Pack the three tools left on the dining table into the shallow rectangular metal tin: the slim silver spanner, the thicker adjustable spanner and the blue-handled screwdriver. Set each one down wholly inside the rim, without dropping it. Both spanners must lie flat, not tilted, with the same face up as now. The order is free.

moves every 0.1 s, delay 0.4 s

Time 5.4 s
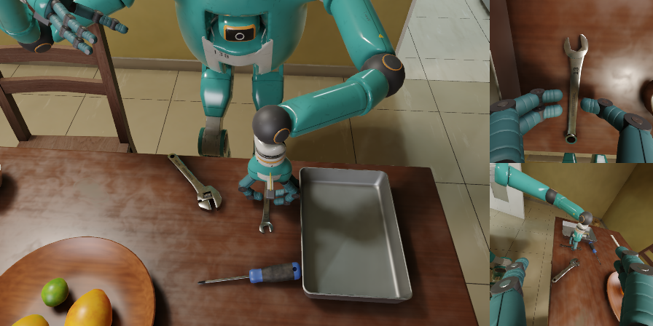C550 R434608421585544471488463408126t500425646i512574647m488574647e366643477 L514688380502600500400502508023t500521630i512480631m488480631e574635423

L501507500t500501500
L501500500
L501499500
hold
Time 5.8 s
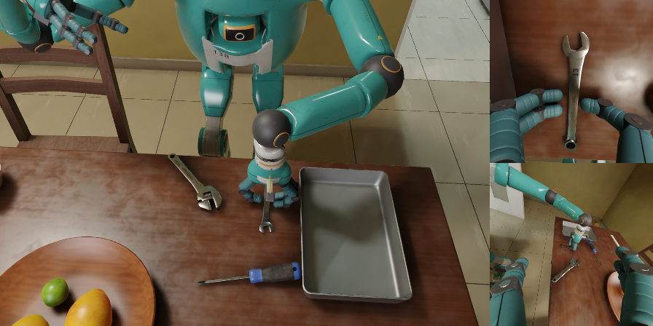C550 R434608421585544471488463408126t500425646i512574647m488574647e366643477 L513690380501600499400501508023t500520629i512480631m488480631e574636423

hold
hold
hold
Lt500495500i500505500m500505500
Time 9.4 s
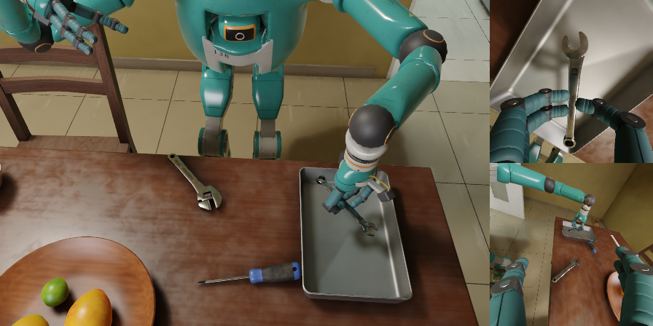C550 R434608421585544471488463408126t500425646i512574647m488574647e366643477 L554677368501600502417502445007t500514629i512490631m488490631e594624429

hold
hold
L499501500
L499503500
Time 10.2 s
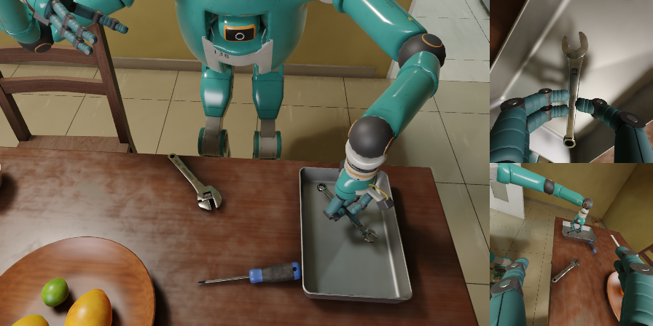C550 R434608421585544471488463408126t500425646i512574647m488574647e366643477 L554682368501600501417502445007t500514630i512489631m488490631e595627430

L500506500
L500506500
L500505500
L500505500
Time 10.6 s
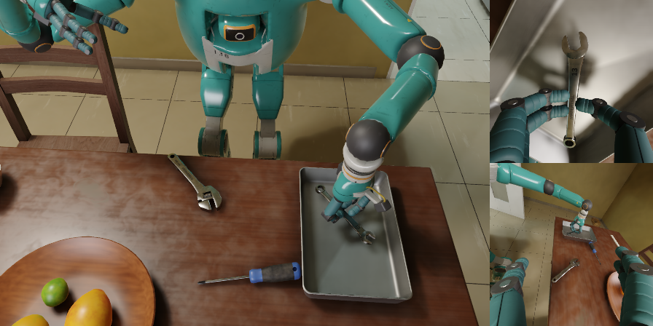C550 R434608421585544471488463408126t500425646i512574647m488574647e366643477 L554684368502600501417502445007t500514630i512489631m488490631e594628430

L500505500
L500505500
L500506500
L500506500
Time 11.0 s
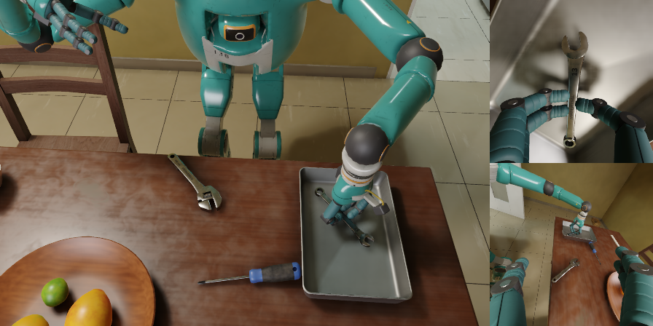C550 R434608421585544471488463408126t500425646i512574647m488574647e366643477 L554687368501600501417502445007t500514630i512489631m488490631e594629430

L500499500
hold
hold
hold
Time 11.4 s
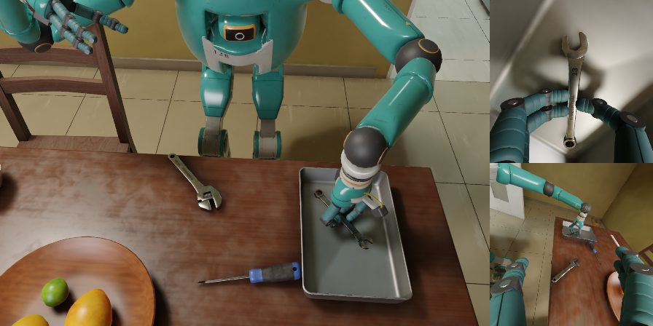C550 R434608421585544471488463408126t500425646i512574647m488574647e366643477 L554689368501600501417502445007t500514630i512490630m488490630e594630430

hold
hold
Lt500496497i500504498m500504498
Lt500499500i500501500m500501500
Lt500501500i500499500m500499500
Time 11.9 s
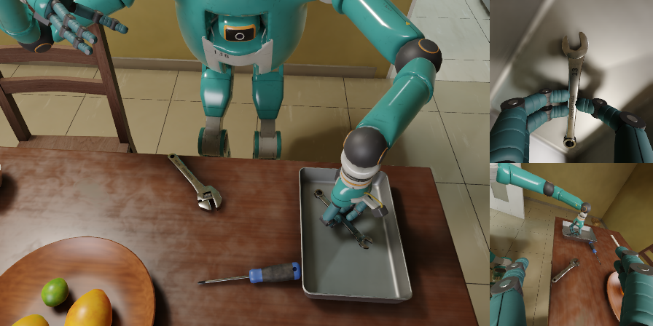C550 R434608421585544471488463408126t500425646i512574647m488574647e366643477 L554688368501600501417502445007t500514630i512490631m488490631e594630430

Lt500503500i500497500m500497500
Lt500504500i500495500m500495500
Lt500505500i500493500m500493500
hold
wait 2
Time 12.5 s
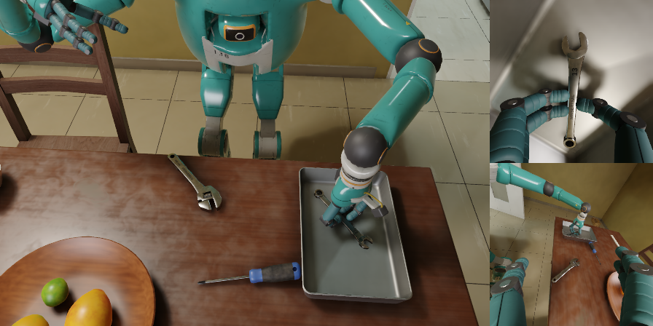C550 R434608421585544471488463408126t500425646i512574647m488574647e366643477 L554688368501600501417502445009t500515630i512489631m488489631e594630430

Lt500500499
Lt500499500
hold
hold
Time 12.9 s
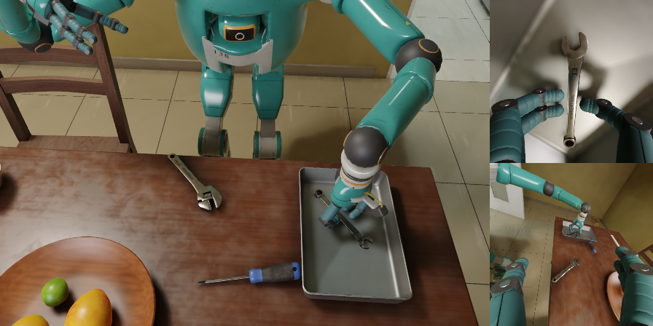C550 R434608421585544471488463408126t500425646i512574647m488574647e366643477 L554688368501600501417502445020t500519629i512482631m488482631e594630430

L500492500t500506500i500493500m500493500
L499481501t500507500
L496471501
L490466503i500498500
L478467507500499499500
L466473510500498499500
L457485512
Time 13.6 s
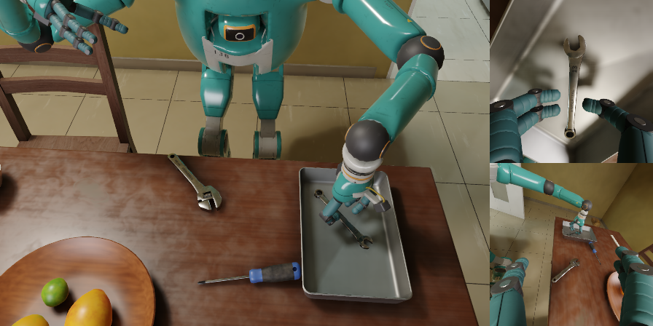C550 R434608421585544471488463408126t500425646i512574647m488574647e366643477 L553683368502600501417502445031t500524630i512477631m488477631e594628430

L454495513501499500500
L453500514501499500500
L453500514500499500500e474497490
L453500514500498500500e472493490
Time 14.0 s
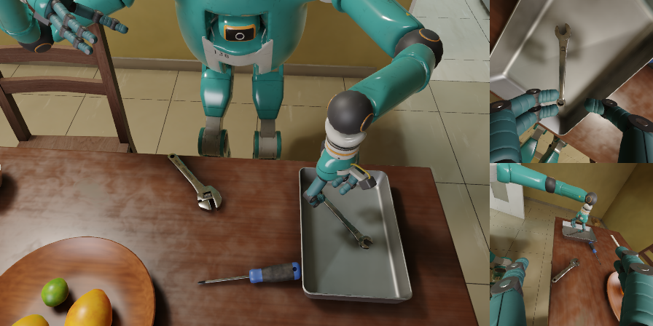C550 R434608421585544471488463408126t500425646i512574647m488574647e366643477 L542670371502600501418502443034t500526630i512476631m488475631e591623427

L452500514500498500500e469495491
L452500514
L452501514501499500500
L453501514501498499500
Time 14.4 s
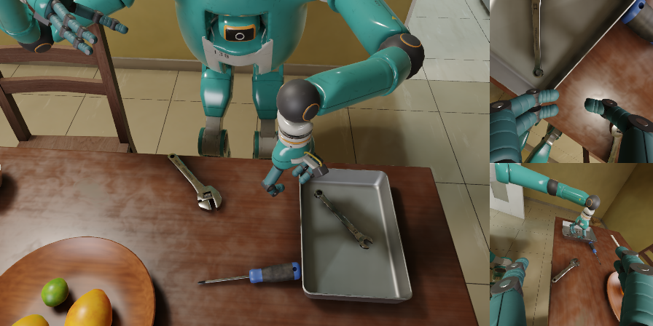C550 R434608421585544471488463408126t500425646i512574647m488574647e366643477 L522669377503600502418503442034t500526630i512476631m488475631e580623423

L453500514
L453502514500499500500
L454505513500499500500
L459514511500499500500
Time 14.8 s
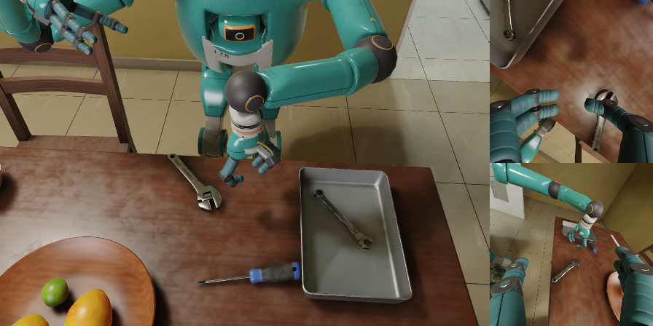C550 R434608421585544471488463408126t500425646i512574647m488574647e366643477 L500670384503600503420504440034t500526630i512476631m488475631e565621419

L468523509500499500500
L481527506500499500500
L492525502
L498519500
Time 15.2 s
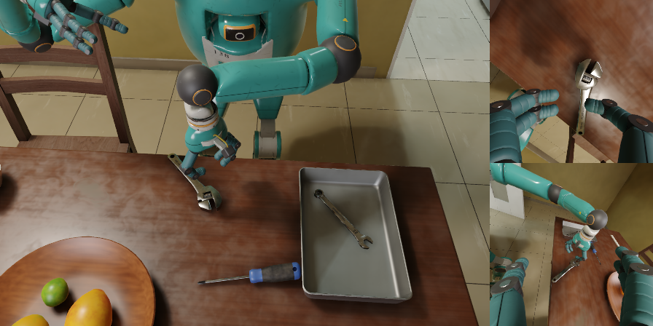C550 R434608421585544471488463408126t500425646i512574647m488574647e366643477 L480671390504600503421505439034t500526630i512476631m488475631e547621419

L500513501
L500506500
hold
L500500500
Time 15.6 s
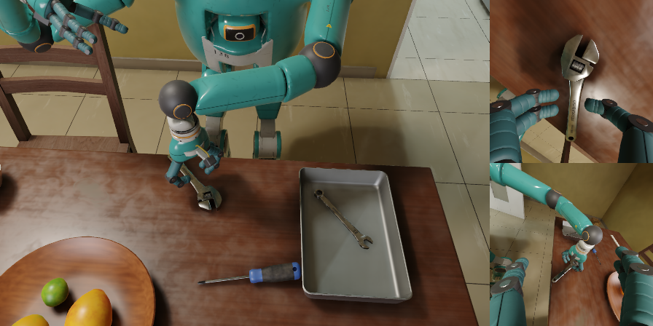C550 R434608421585544471488463408126t500425646i512574647m488574647e366643477 L473682392505600503422506438034t500526630i512476631m488475631e539626421

hold
hold
L500502500
L499505500500501500500
L499506499500502501500
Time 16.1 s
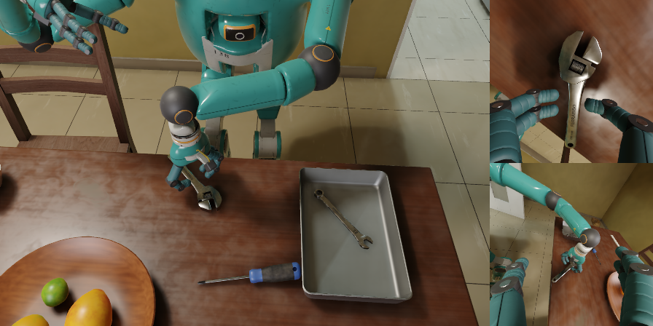C550 R434608421585544471488463408126t500425646i512574647m488574647e366643477 L473685392505600503422505438034t500526630i512476631m488475631e539628421

L500506499
L500505500
L500505500
L500506500
L500506500
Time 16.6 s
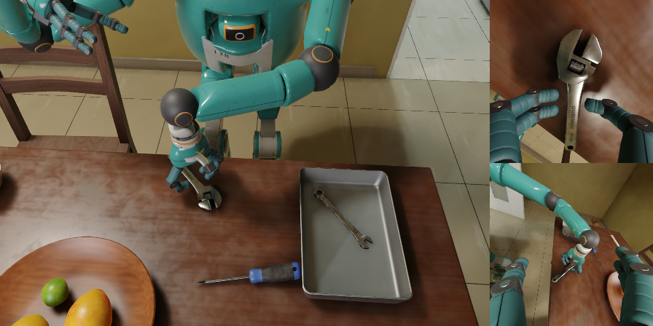C550 R434608421585544471488463408126t500425646i512574647m488574647e366643477 L472686392504600503421505439034t500526630i512476631m488475631e538629421

L500505500
L500505500
L500507500
L500499500
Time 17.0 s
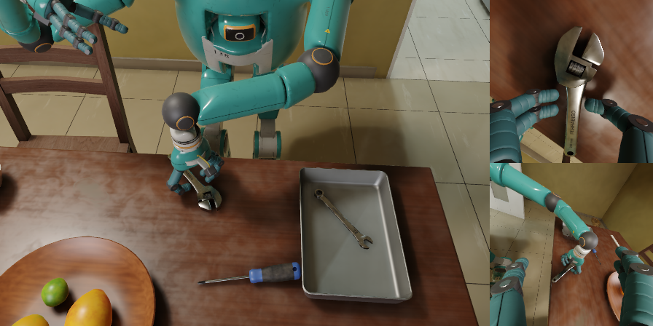C550 R434608421585544471488463408126t500425646i512574647m488574647e366643477 L473689392504600503421505439034t500526630i512476631m488475631e539630421

hold
hold
hold
hold
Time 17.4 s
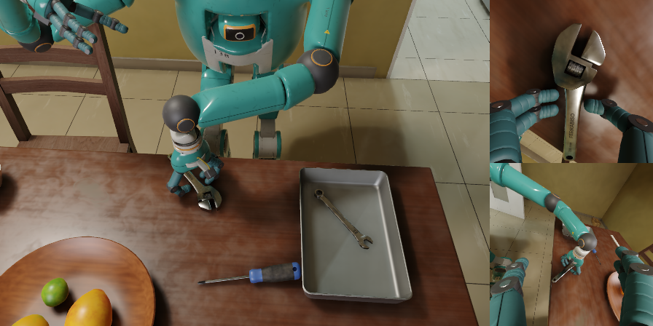C550 R434608421585544471488463408126t500425646i512574647m488574647e366643477 L472690391503600502421504439033t500525628i512476631m488475631e538631421

hold
Lt500493500i500505500m500505500
hold
Li500505500m500505500
Lt500502500i500505500m500505500
Li500505500m500505500
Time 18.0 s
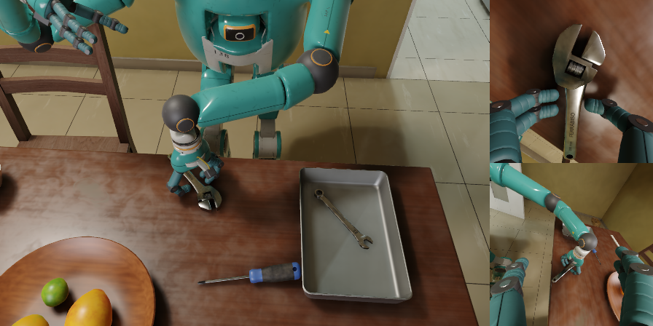C550 R434608421585544471488463408126t500425646i512574647m488574647e366643477 L472690392504600503421505439033t500526630i512476631m488475631e538630421

Li500505500m500505500
L501501500i500500499m500505500
Li500499500m500505500
L500501500m500505500
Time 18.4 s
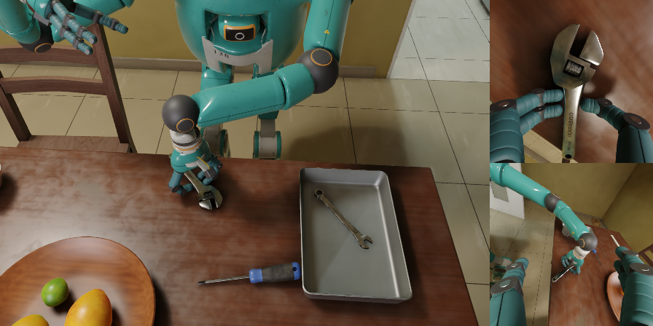C550 R434608421585544471488463408126t500425646i512574647m488574647e366643477 L472690392504600503421505439023t500521630i512482631m488481631e538630421

Lt500498500i500501500m500500499
L500502500t500493498i500505498m500503498
Lt500487495i500509496m500507496
Lt500484492i500511494m500511494
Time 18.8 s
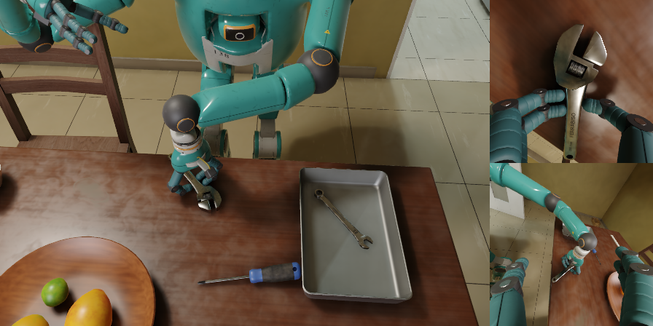C550 R434608421585544471488463408126t500425646i512574647m488574647e366643477 L473690392504600503421505439022t500523629i512483631m488487631e539630421

Lt500486493
Lt500486493i500512494m500513493
Lm500513494
hold
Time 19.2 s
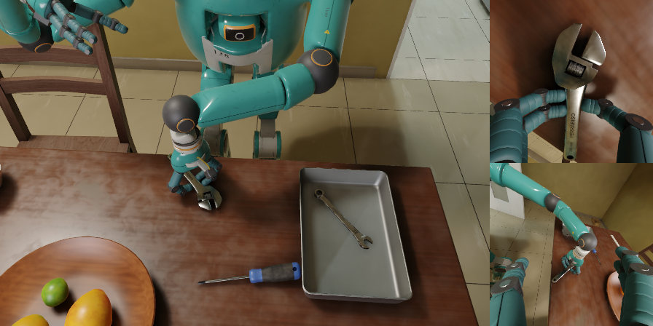C550 R434608421585544471488463408126t500425646i512574647m488574647e366643477 L472690392503600503421504439017t500520629i512485630m488487630e539631421

hold
L500502500
hold
hold
L500496500
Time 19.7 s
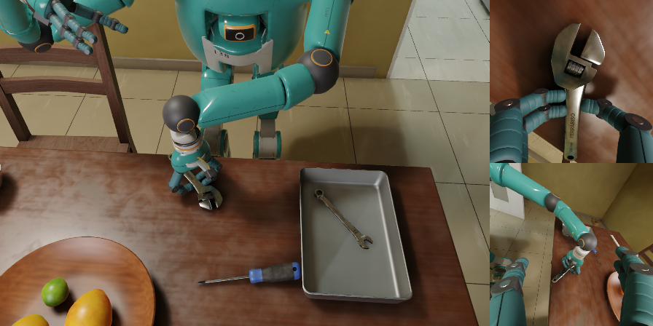C550 R434608421585544471488463408126t500425646i512574647m488574647e366643477 L472690392504600503421504439016t500519628i512485630m488487630e539631421

L500488500
L500476499500501500500
L503467498500502500500
L512461494500504500500
L523462488500505500500
L534473482500505500500
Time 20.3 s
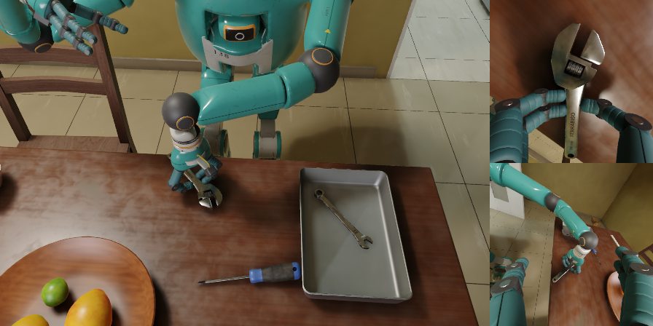C550 R434608421585544471488463408126t500425646i512574647m488574647e366643477 L473687392504600503421505439016t500520629i512485630m488488631e539630421

L542487479501505499500
L545495477501505499500
L545498477500505500500
L545499477500505500500
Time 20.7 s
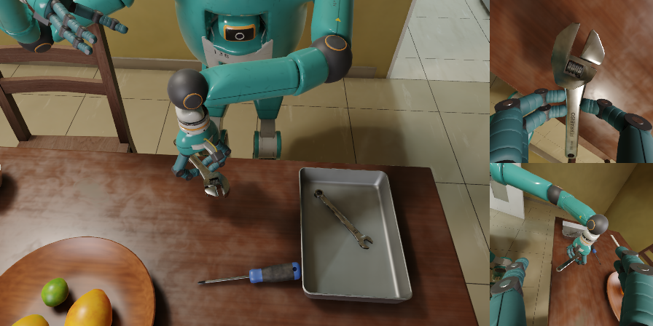C550 R434608421585544471488463408126t500425646i512574647m488574647e366643477 L480671388504600502417505444016t500520629i512485630m488488631e543621419

L545499477500505500500
L545499477500505500500
L546500477500505499500
L546499477500506499500
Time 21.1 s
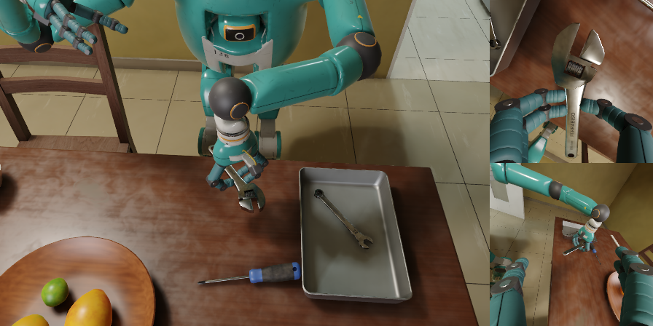C550 R434608421585544471488463408126t500425646i512574647m488574647e366643477 L500669377505600503413505451016t500520629i512485630m488488631e557619418

L546499477500506500500
L546500476500505500500
L545502477500505500500
L539509480499504500500
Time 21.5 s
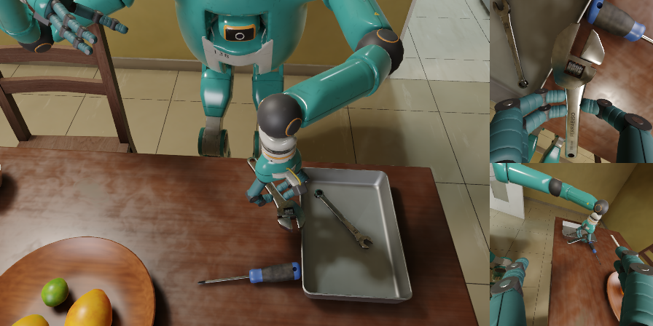C550 R434608421585544471488463408126t500425646i512574647m488574647e366643477 L520670367505600503409506458016t500520629i512485630m488488631e567618419

L533517483499503499500
L521523490
L511524495
L504519498
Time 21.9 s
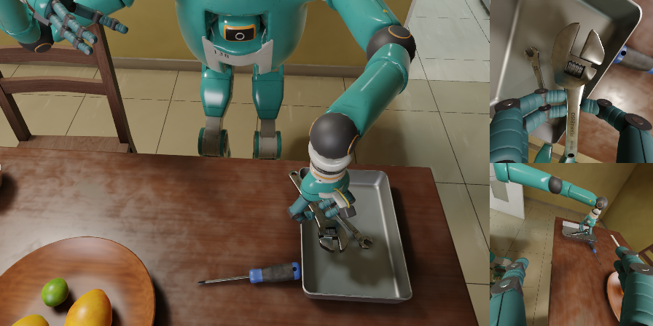C550 R434608421585544471488463408126t500425646i512574647m488574647e366643477 L540671357505600503406506465016t500520629i512485630m488488631e573617420

L500512499
L499506500
hold
Lm500513492
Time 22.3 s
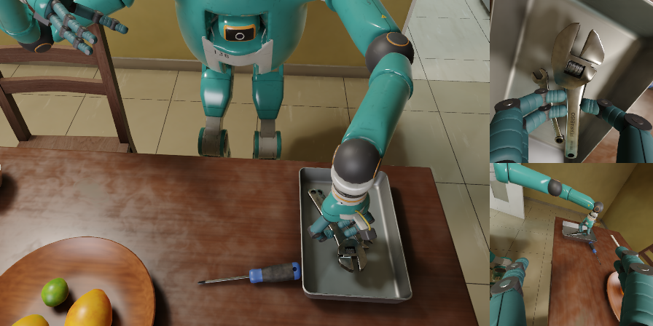C550 R434608421585544471488463408126t500425646i512574647m488574647e366643477 L548680353506600502406506467016t500520629i512485630m488488631e574621421

hold
hold
L500500499500501501500
L500502497500502501500
L499504497500502501500
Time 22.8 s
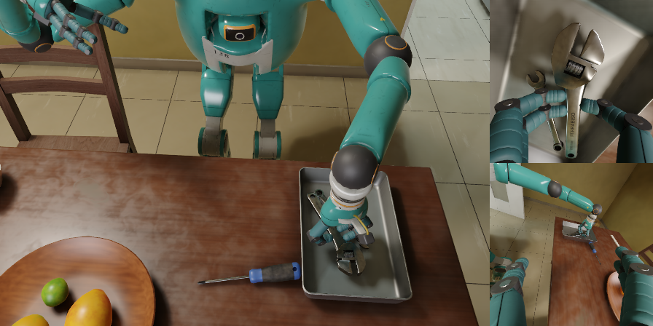C550 R434608421585544471488463408126t500425646i512574647m488574647e366643477 L548683353506600502406506467016t500520629i512485630m488488631e573622421

L499505499
L500505500
L500505500
L500505500
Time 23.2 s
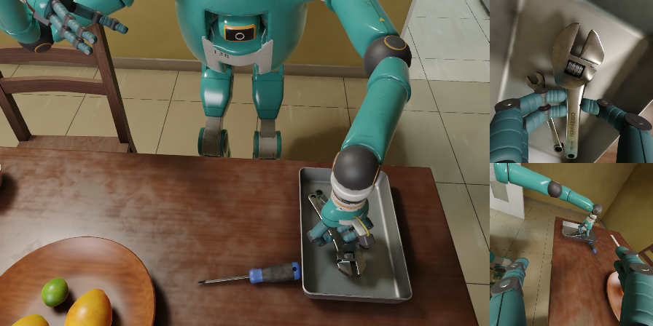C550 R434608421585544471488463408126t500425646i512574647m488574647e366643477 L548684352505600502405505468016t500520629i512485630m488488630e573623421

L500505500
L500504500
L500504500
L500505500
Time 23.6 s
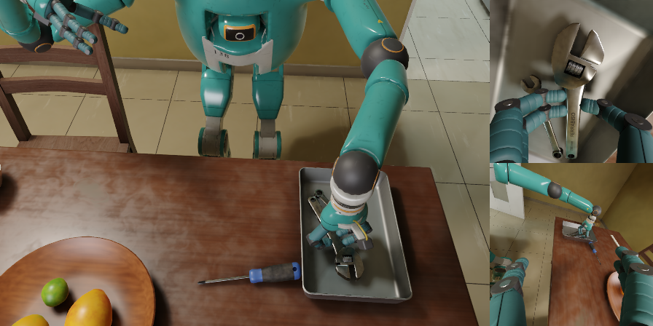C550 R434608421585544471488463408126t500425646i512574647m488574647e366643477 L548686352504600502405505469016t500520629i512485630m488488630e572624421

L500505500
L500499500
hold
hold
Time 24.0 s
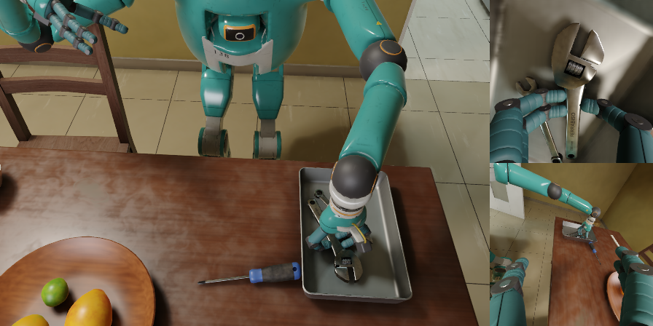C550 R434608421585544471488463408126t500425646i512574647m488574647e366643477 L548689352505600502405505469016t500520629i512485630m488488630e572625421

hold
hold
hold
L500500500t500487494i500510495m500511493
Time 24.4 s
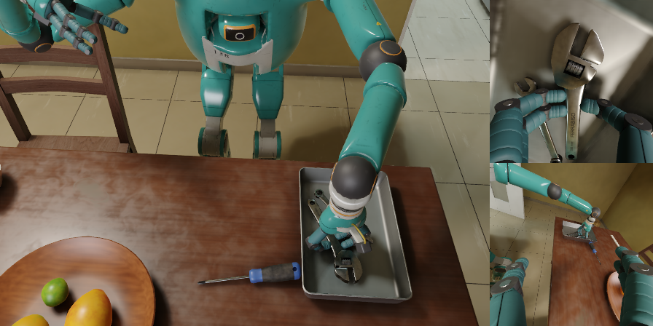C550 R434608421585544471488463408126t500425646i512574647m488574647e366643477 L548689352504600502405505469016t500520629i512485630m488488630e572625421

Lt500494497i500505498m500505497
Lt500501500i500500501m500500501
Lt500502500i500499500m500499500
Lt500503500i500497500m500497500
Lt500503499i500496499m500496499
Lt500504500i500495499m500491499
Lt500502500i500496500m500493500
Lt500499500
Lt500498501
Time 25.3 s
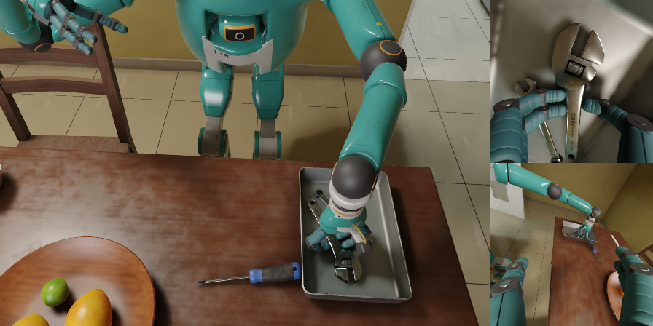C550 R434608421585544471488463408126t500425646i512574647m488574647e366643477 L548689352504600502405505469021t500522629i512483631m488486631e572625421

hold
hold
hold
L500491500t500506500i500494500m500494500
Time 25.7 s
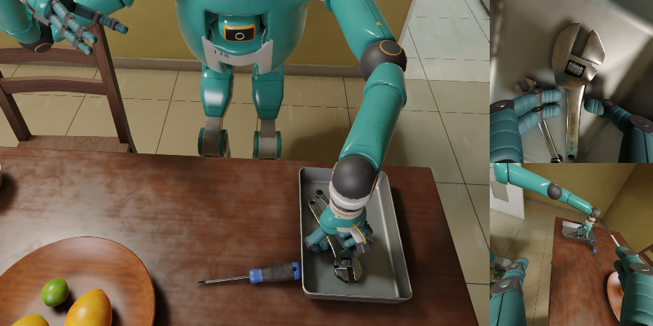C550 R434608421585544471488463408126t500425646i512574647m488574647e366643477 L548689352504600502405505469028t500524629i512479630m488478630e572625421

L499481500500501500500t500510501i500492500m500492500
L497473499499503500500t500508500
L496471499498505500500t500504500
L495476498496510500500t500500499i500498500
L495485498495515500500
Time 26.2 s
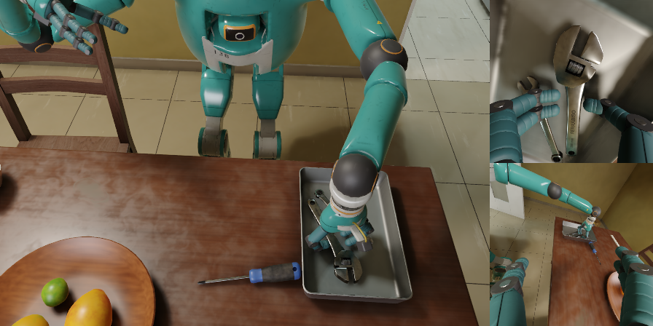C550 R434608421585544471488463408126t500425646i512574647m488574647e366643477 L548686352504600502405505469033t500526630i512476631m488476631e572624421

L494489497494517500500
L492490496493517501500
L491491495493518501500
L491493495493518500500
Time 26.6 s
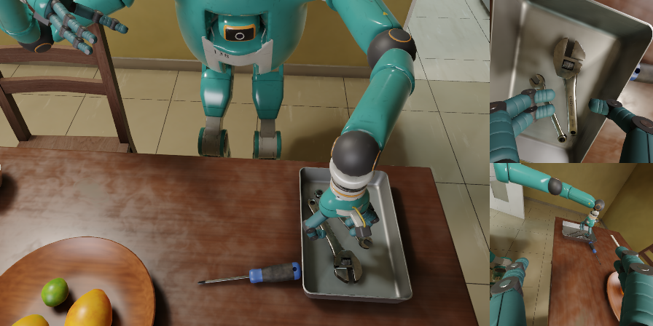C550 R434608421585544471488463408126t500425646i512574647m488574647e366643477 L546675351504600495401504484044t500531629i512470631m488470630e576618421

L490495494493517500500
L489496494494517500500
L488497494494517500500
L488498494493517501500
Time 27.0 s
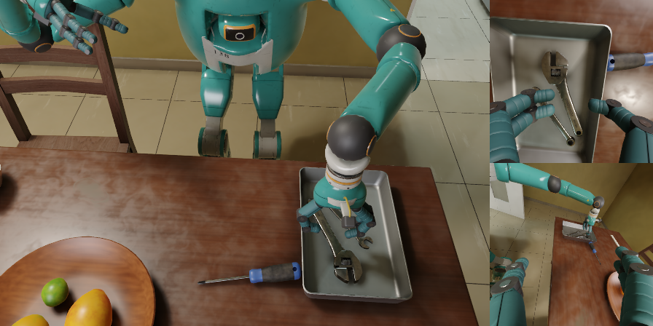C550 R434608421585544471488463408126t500425646i512574647m488574647e366643477 L542671349501599484401503511044t500531629i512470631m488470630e580617422

L489500494493518501500
L489500494493518500500
L489500493493517500500
L489500493494517501500
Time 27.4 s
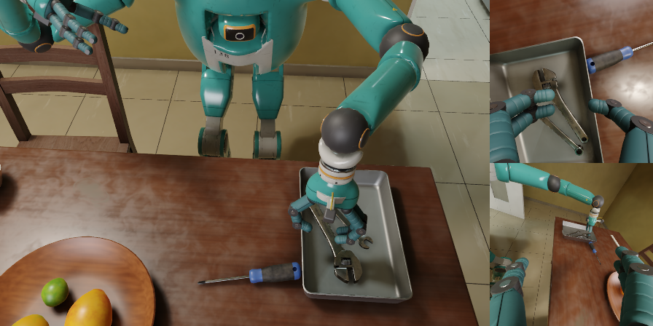C550 R434608421585544471488463408126t500425646i512574647m488574647e366643477 L537669346496597476406505533044t500531629i512470631m488470630e580617422

L489500494494518501500
L488501494493518500500
L489501494493517500500
L489501493493517501500
